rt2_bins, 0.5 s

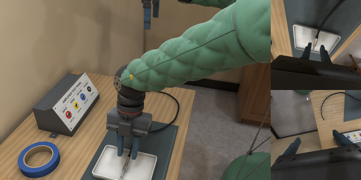R 671 102 274, 0 0 -100, 0 100 0, 110. L 622 532 53, -1 25 -97, -100 -3 0, 30. Camera 455 978 601, 25 -78 -58, -95 -30 -1

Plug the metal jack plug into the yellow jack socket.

0 128 128 128 128 128 128 0 129 131 104 129 129 130 186
